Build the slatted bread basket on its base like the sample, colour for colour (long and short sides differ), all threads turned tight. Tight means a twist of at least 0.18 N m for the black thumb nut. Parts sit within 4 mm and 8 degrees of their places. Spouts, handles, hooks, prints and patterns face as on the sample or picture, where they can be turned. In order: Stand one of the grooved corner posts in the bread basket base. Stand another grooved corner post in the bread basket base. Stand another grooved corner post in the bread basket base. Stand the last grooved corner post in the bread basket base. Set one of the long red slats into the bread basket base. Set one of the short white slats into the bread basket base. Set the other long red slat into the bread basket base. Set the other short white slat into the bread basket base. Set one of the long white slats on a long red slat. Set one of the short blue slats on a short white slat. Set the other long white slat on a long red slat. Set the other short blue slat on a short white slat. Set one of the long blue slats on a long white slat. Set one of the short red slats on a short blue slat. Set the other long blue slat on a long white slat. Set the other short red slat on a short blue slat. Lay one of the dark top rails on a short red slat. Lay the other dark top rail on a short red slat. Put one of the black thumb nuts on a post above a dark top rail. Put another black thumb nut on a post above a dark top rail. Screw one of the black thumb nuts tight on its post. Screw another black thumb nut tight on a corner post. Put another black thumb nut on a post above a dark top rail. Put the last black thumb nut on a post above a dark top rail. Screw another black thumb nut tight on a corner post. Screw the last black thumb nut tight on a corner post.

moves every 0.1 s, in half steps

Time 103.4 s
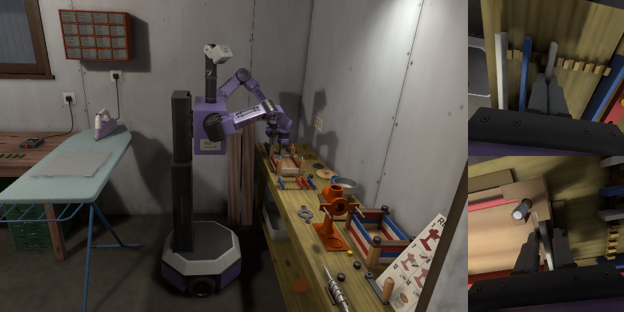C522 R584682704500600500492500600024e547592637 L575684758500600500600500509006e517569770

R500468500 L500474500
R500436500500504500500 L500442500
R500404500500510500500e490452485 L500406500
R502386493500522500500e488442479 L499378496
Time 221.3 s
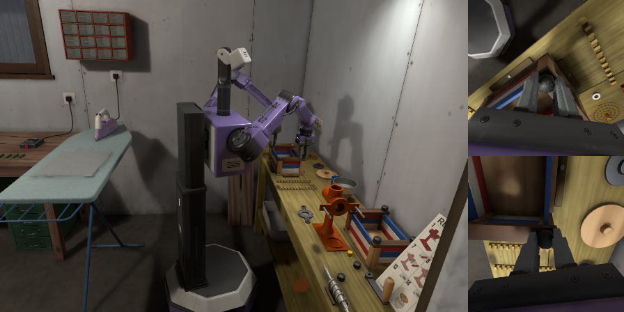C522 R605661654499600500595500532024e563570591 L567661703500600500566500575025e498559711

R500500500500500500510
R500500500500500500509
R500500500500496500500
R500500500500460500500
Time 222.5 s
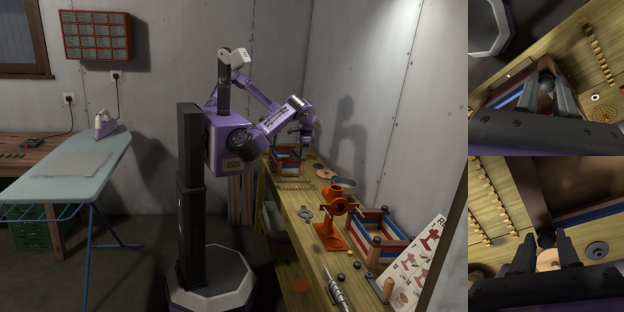C522 R605661654500600500494500600033e573575583 L567661703500600500565500576025e498559710

R500500500500438500500
hold
R500500500500492500467
hold
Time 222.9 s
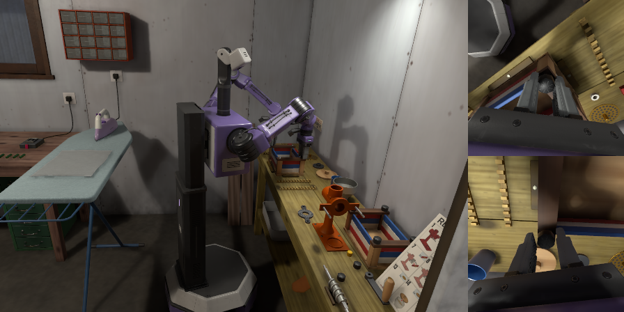C522 R605661654500600500468500595025e575577582 L567661703500600500565500576025e498559710

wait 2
R500500500501502502500 L500500500500502500500
R500500500500516500500 L500500500500518500500
R500500500500534500500 L500500500500536500500
R500500500500550500500 L500500500500552500500
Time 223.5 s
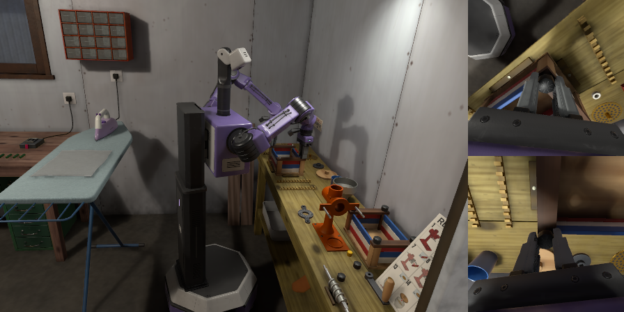C522 R605661654500600500473500596024e575576582 L567661703500600500569500572025e498559711

R500500500500558500500 L500500500500556500500e489524527
R500500500500546500500 L499500498500544500500
L499500498500528500500
hold
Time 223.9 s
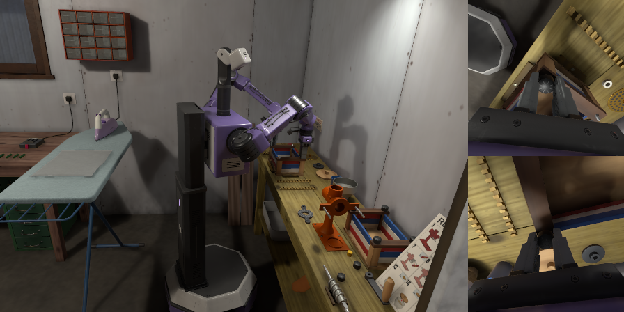C522 R605661654499600500497500600024e573575583 L567661703500600500584500554025e497562714

hold
hold
hold
R500500500500500500500 L500500500500500500500
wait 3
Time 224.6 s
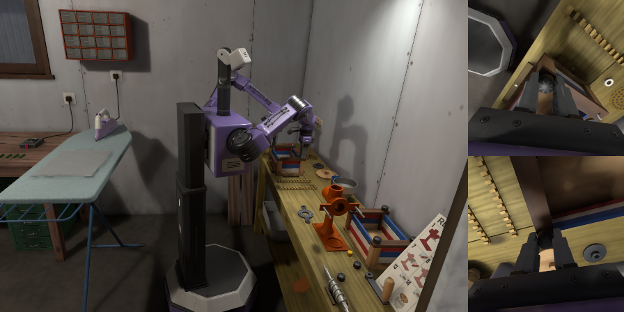C522 R605661654499600500499500600024e573575583 L567661703500600500585500552025e497562715

R500500500500500500518 L500500500500500500517
hold
hold
hold
R500494500 L499494498
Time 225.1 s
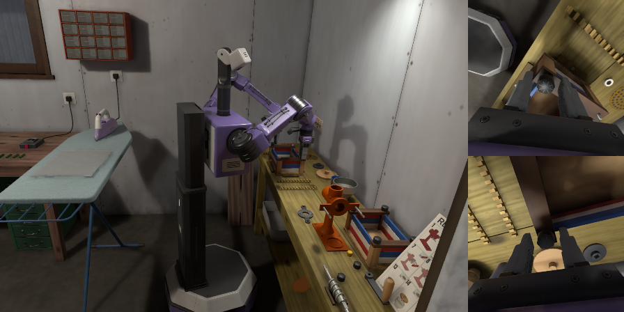C522 R605661654499600500499500600042e573575583 L567661703500600500585500552042e497562714

R500480497500502500500 L499474498500502500500
R501462489500504500500 L497456497
R503452466500506500500 L499442498
R504450436500508500500 L499444498
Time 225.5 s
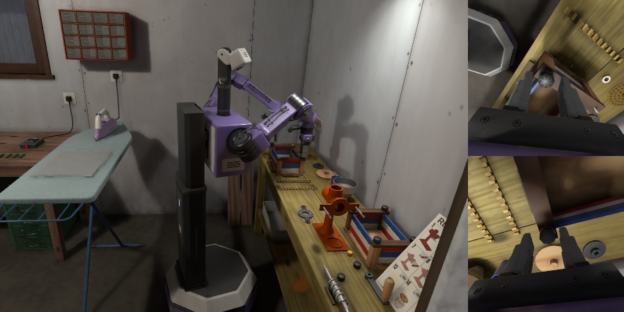C522 R605657653499600500500500600042e572572582 L567656703500600500586500551042e494561714

R507462405500512500500 L499460498
R507476387500514500500e498444408
R508486381500514500500e497452403
R506492388500512500500e496462412 L500498500
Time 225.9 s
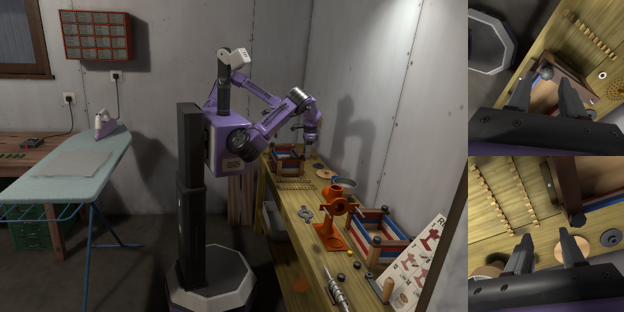C522 R606652637500600501507499600042e571563568 L567651702500600500586500551042e492559713

R504494408498510501500e495472429
R503496432497508500500e495482450
R501498460e497490471
Re497496487
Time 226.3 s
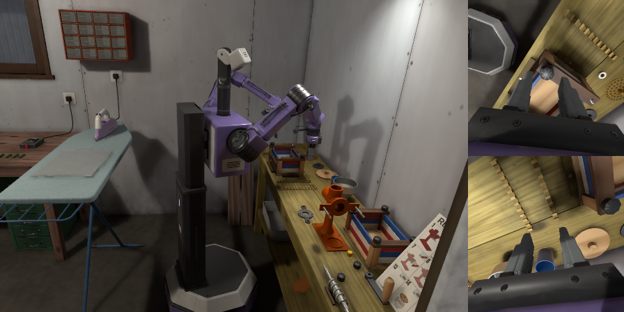C522 R606651625500600500512500599042e570559559 L567651703500600500586500551042e492559713

hold
hold
hold
hold
B500500493
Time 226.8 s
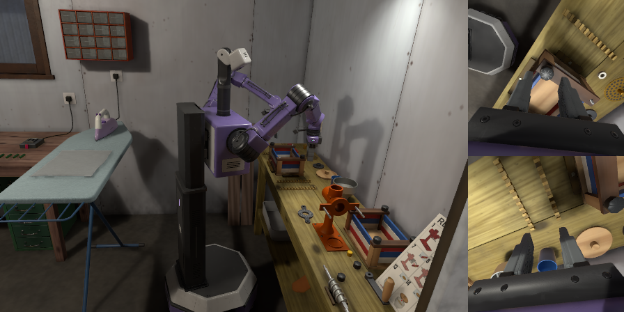C522 R606651624500600500512500599042e570559558 L567651703500600500586500551042e492559713

B500500479
R502500499 L502500499 B500500459
R503500495 L503500495500502500500 B500500444
B500500435
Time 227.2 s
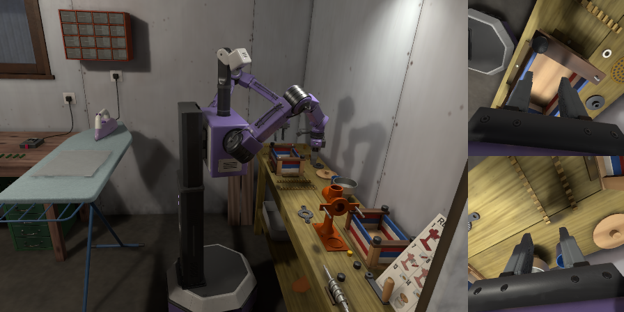C522 R608651612500600499522501598042e566559550 L577651694500600500590500543042e503559711

B500500436
B500500443
B500500458
B500500477
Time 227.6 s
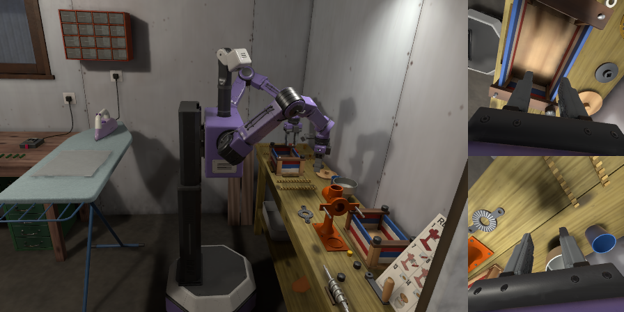C522 R609651589500600500538500592042e556559536 L591651675500600500597500526042e521559706

L500500503
R498500504500500500500 L498500504
hold
hold
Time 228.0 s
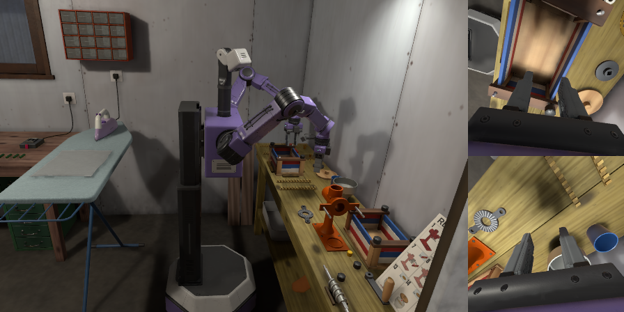C522 R608651589500600500539500592042e556559536 L592651676500600500597500526042e522559706

R500500500
hold
hold
R500496500
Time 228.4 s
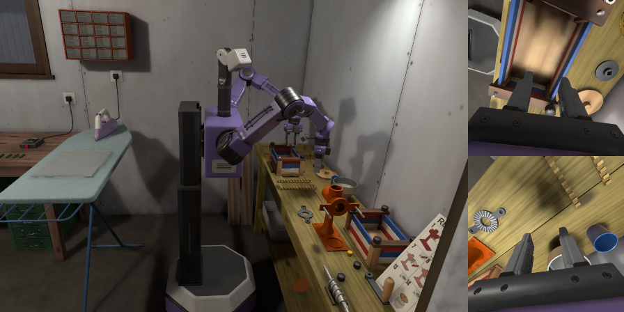C522 R608651589500600500539500592042e556559536 L591651676500600500597500526042e522559706

R500478500
R500454500
R500420500500508500500
R499396498499516498500
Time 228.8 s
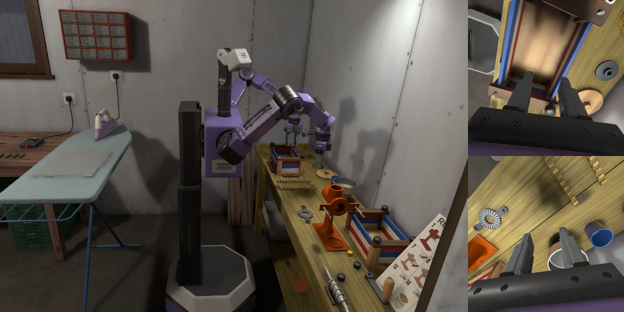C522 R608646589500600500539500592042e554557535 L592651676500600500597500526042e522559706

R500386487499528498500e457464492
R500396472497538497506
R501420442497544497500
R501448411497550497500
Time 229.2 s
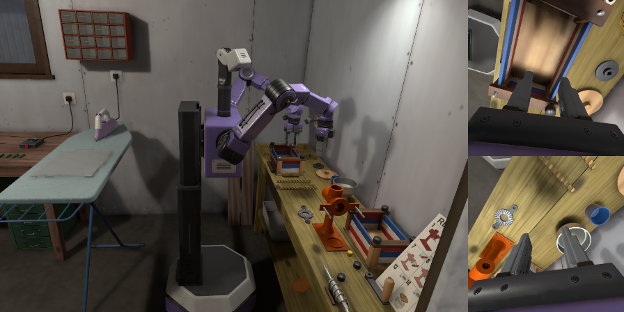C522 R609628584502600499558500582048e546551534 L591651676500600500597500526042e522559706

R500472385497552497500e452478446
R501488367497552497500
R501496358497552497500
R500500354496552498500
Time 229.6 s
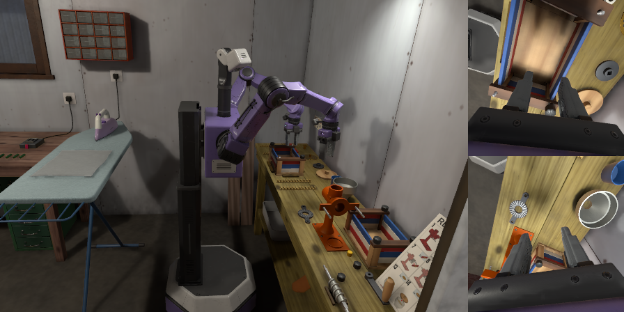C522 R609625564503600497578500562048e539548525 L591651676500600500597500526042e522559706

R500500354496552498500e458494449
R499500355494552499500e461496454
R500500354494554499500e466500456
R499502352494554499500e469500463
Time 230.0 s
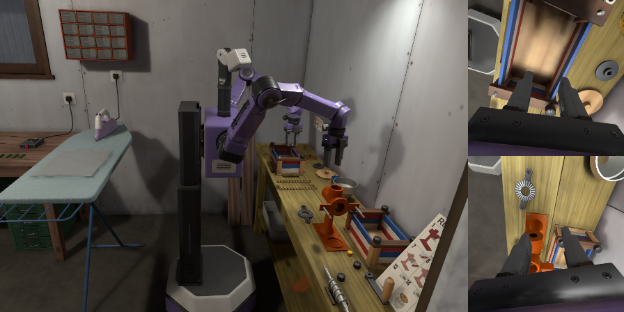C522 R609625541502600494593500537048e532547517 L591651676500600500597500526042e522559706

R499500352493554498500e473502468
R499500352493552498500e478502471
R499500355494552499500e484504474
R500500354494552499500e491506476
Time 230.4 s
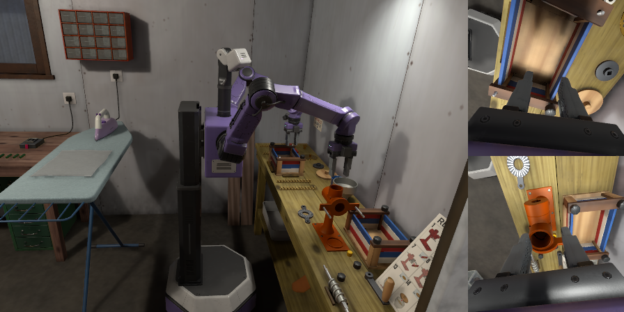C522 R608625518501600492600500509048e528548512 L591651676500600500597500526042e522559706

R499500352494552499500e498510478
R499500352493552501500e503512479
R497500354493552501500e510516481
R497500354493554501500e517518480
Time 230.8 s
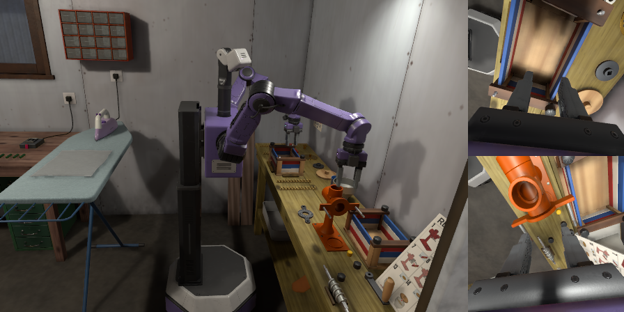C522 R608625495498599489598500481048e528550508 L591651676500600500597500526042e522559706

R497500354494554502500e525522479
R499500355494552502500e532528479
R500502357494552502500e538534476
R499508362494552502500e542540475
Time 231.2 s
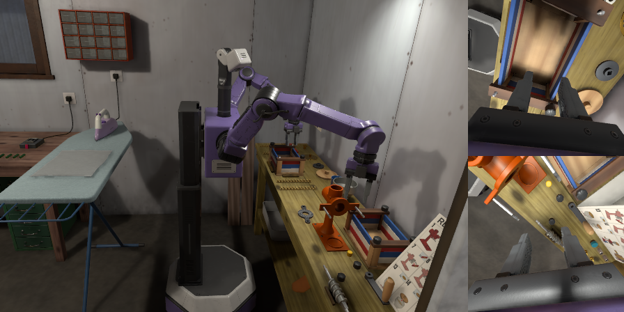C522 R608626472493599488588501453048e532554504 L591651676500600500597500526042e522559706

R497520375494552502500e545542476
R493536391494552502500e545544476
R491560414494552502500e543544480
R487582435494552502500e540544482
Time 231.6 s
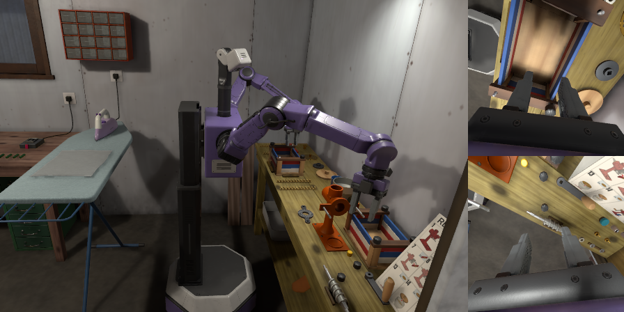C522 R607632455488599489571501430048e539561500 L591651676500600500597500526042e522559706

R487604459495552504500e538544486
R484622477495552504500
R481632490495552504500
R481638495497552503500
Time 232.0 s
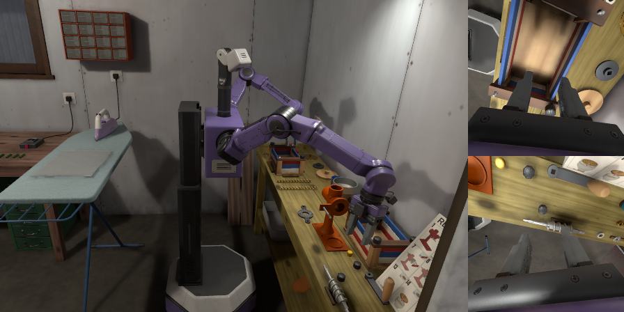C522 R604651451483598491548500413048e546568499 L591651676500600500597500526042e522559706

R480636498497552503500
R482630500498548504500e534558487
R486608499500540503500
R489582499498530501500
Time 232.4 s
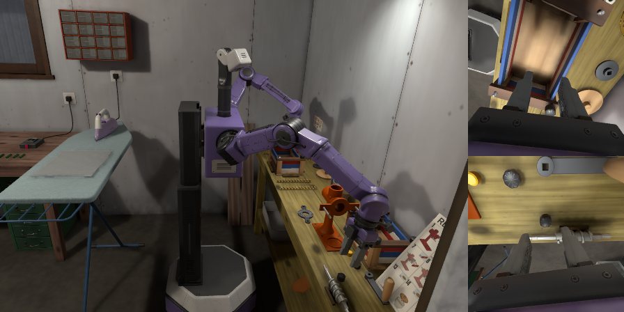C522 R601670451479598495525500403048e552577497 L592651676500600500597500526042e522559706

R492550499500518500500
hold
R498506501500504500500
hold
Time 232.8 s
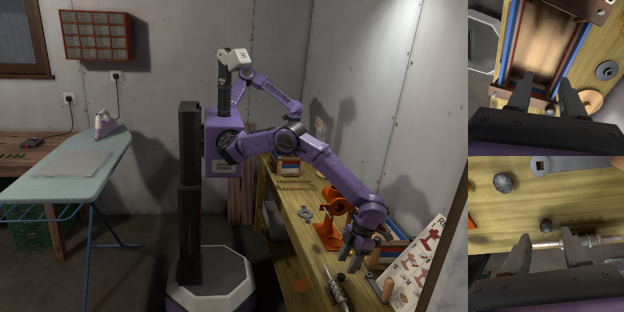C522 R601675451478598496519500402048e553580496 L591651676500600500597500526042e522559706

hold
hold
R500500500500492497490
R499500498501486494500
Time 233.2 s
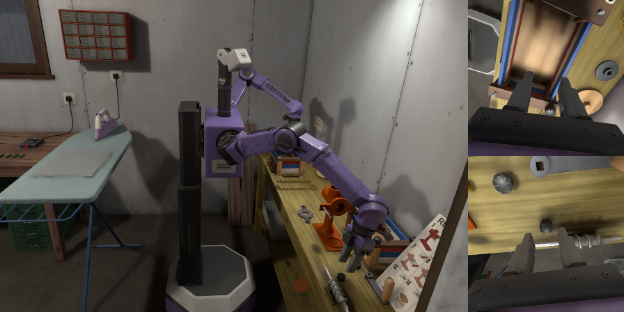C522 R601675451479598496520500402038e553580496 L592651676500600500597500526042e522559706

R499500498502476493500
R497500497502468493500
R499500498504464492500
R496500498502460490500
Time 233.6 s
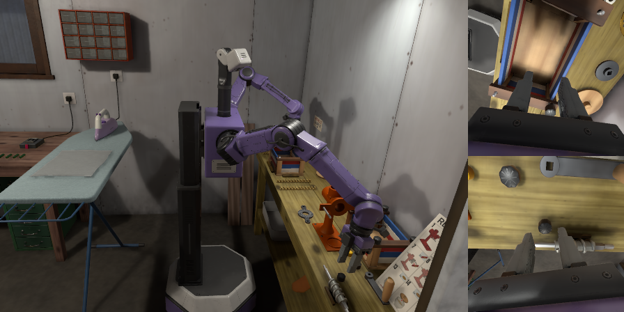C522 R600675451484599494536500407038e551578495 L591651676500600500597500526042e522559706

R497500500504460489500
R497500500505460491500
R497500500505460491500
R499502498506460492500
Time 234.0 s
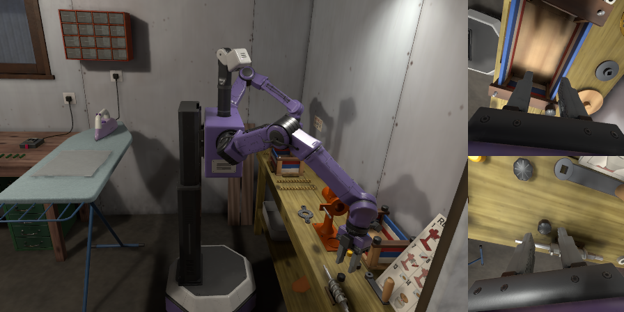C522 R600675451490599493553500415038e546575493 L591651676500600500597500526042e522559706

R497502500506460492500e466500471
R497502500506460492500
R497502500506460492500
R498502501509460492500
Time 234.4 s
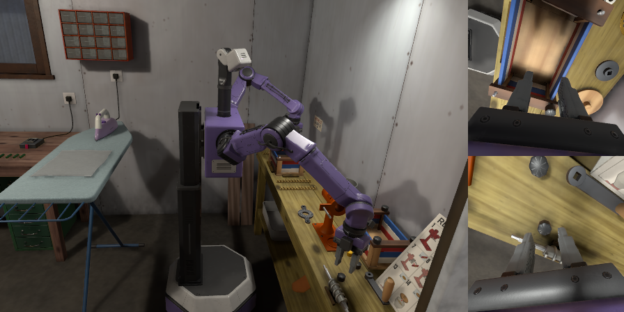C522 R600676450496600496573500431038e541575489 L591651676500600500597500526042e522559706

R500502500508462494500
R498506501508464494500
R496524501505474496500
R494542499503484497500
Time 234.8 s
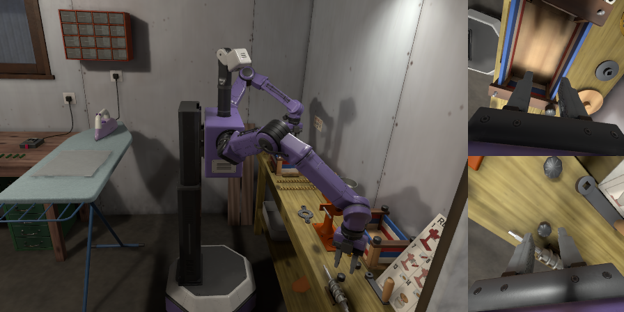C522 R599677451500600499584500446038e537577485 L591651676500600500597500526042e522559706

R494556499
R497556500
R497544500
R500530500
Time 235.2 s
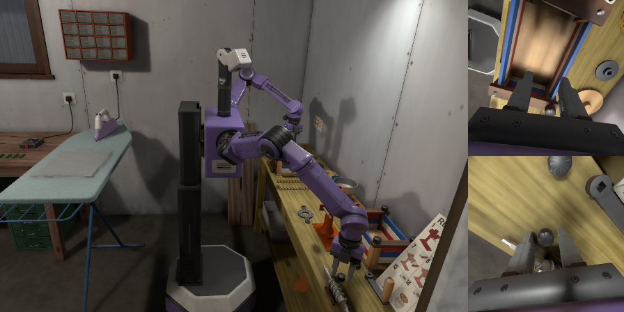C522 R599686451500600500585500447038e539581484 L592651676500600500597500526042e522559706

hold
R500506500
hold
R500500500500500500462
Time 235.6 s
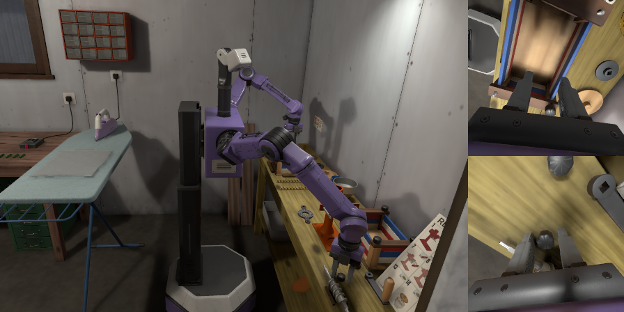C522 R599687450500600499585500447037e540582483 L591651676500600500597500526042e522559706

hold
R500500500
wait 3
R500482500e489494496 L505488512500498500500
R500460500 L509474526500496500500
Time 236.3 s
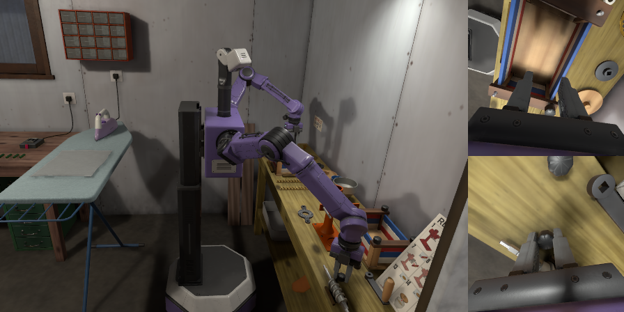C522 R599687450500600499585500447025e539582483 L592651676500600500597500526042e522559706

R500428500 L517454548500492500500
R498402501 L524438566500490500500
R497380503 L530424579500486500500
R494370505 L533418587500486500500
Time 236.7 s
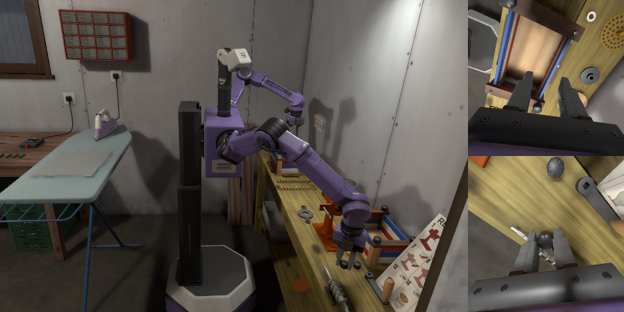C522 R599671451501600499585499447025e535575485 L596641686500600500595500532042e519559707

R480372517e465422540 L533416587500486500500
R461384535501500502500e466408562 L530422582500486500500
R439410559e466398584 L522434567500488500500
R419438575e467398601 L518450553
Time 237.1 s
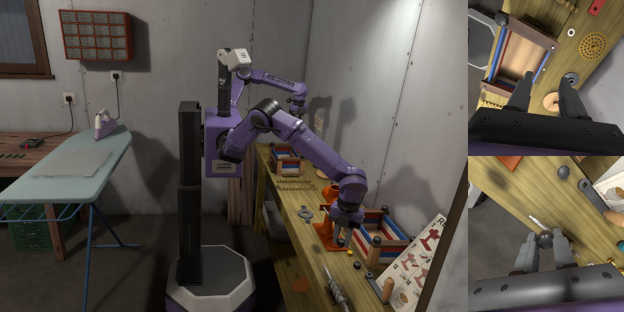C522 R593654456501600499585499448025e530561493 L600629699500600500592500538042e518559708

R410464583e469408607 L511470532
R409482581e472424604 L506486516500498500500
R424492569e481444589
R443496553e489462571
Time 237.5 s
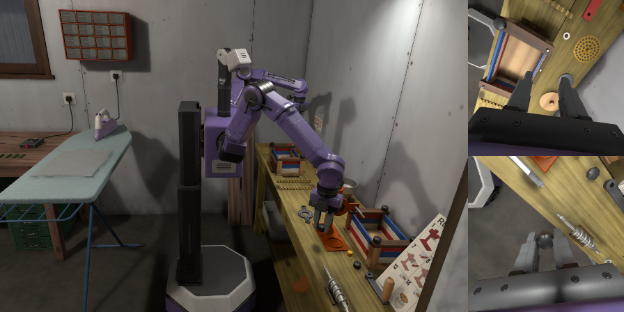C522 R580650468500600499585499447025e525548509 L601626702500600500592500540042e518559708

R464498532e496478545
R483500517e499490524
Re501496510
hold
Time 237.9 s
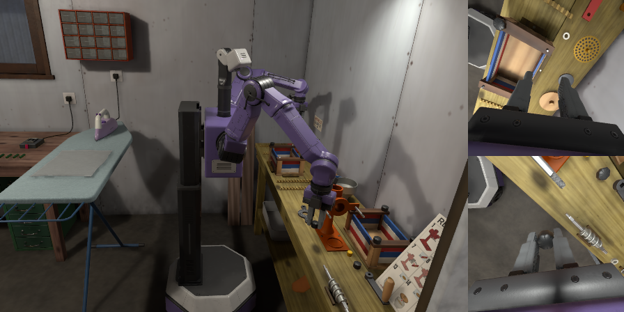C522 R577650472500600500585500447025e525545515 L601626702500600500592500540042e518559708

hold
hold
B500500499
B500500494
B500500487
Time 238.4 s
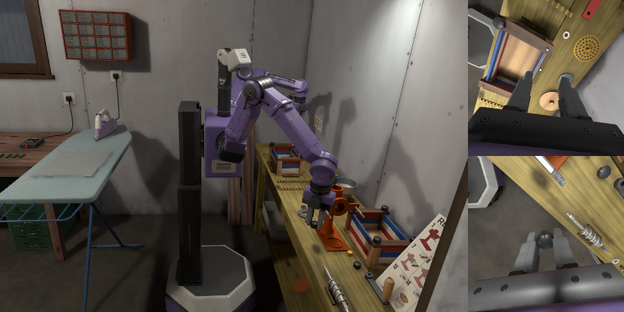C522 R576650471500600500584500446025e524545515 L602626701500600500592500539042e519559708

B500500478
R499500498 L500498497 B500500471
B500500464
R496500498 B500500458
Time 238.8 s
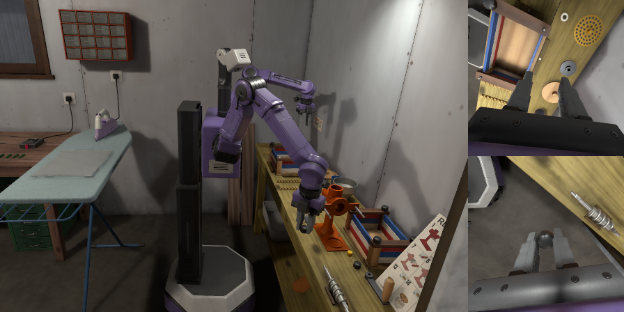C522 R564650463500600500580500439025e518545512 L610626689500600500595500531042e527559704

L502500499 B500500452
B500500446
L500500497 B500500440
L500500497 B500500435
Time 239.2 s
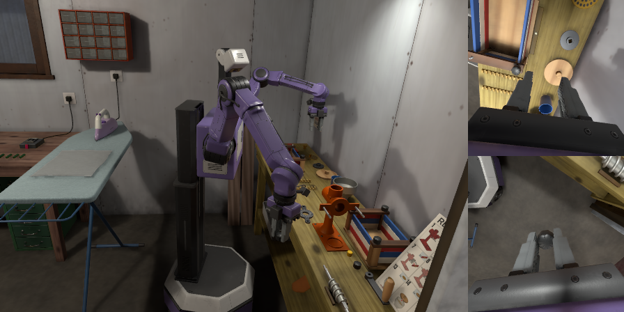C522 R541650452500600500569500428025e504545507 L623626668500600500599500515042e542559696

R499500498 B500500430
B500500425
B500500421
R497500500500502500500 B500500418
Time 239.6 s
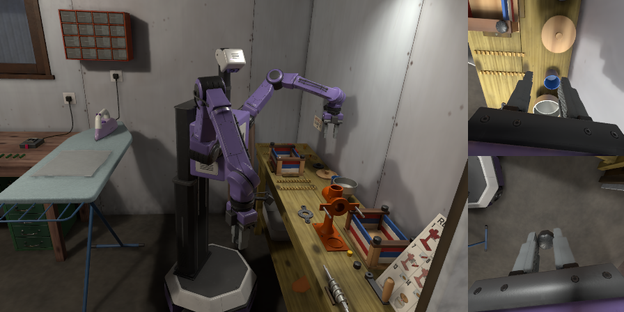C522 R508650442500600500552500414025e484545505 L634626635500600500600500494042e561559681

B500500416
B500500413
L499500498 B500500411
B500500410
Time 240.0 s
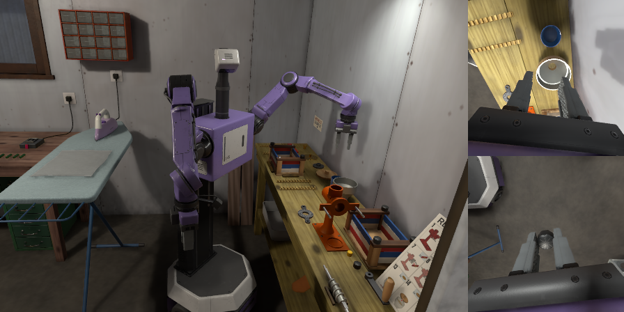C522 R468650441500600500528500404025e461545507 L638626596500600500595500469042e578559659

B500500410
L500498500 B500500410
B500500411
B500500412
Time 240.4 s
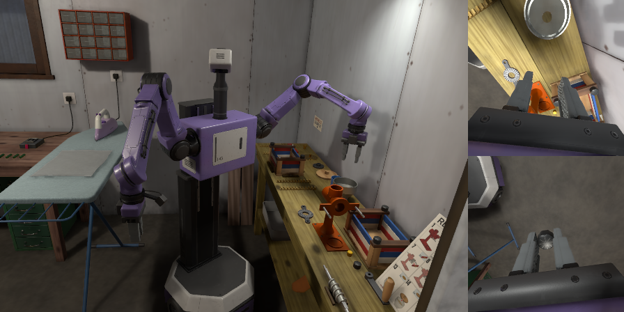C522 R428650449500600500503500400025e438545515 L632626557500600500584500446042e590559632

B500500414
B500500416
B500500420
B500500423
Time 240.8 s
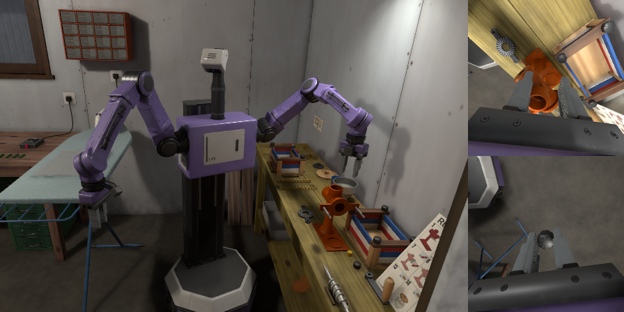C522 R394650466500600500480500402025e419545528 L618626522500600500569500428042e595559605

B500500428
B500500432
R502500499 L501500502 B500500438
B500500443
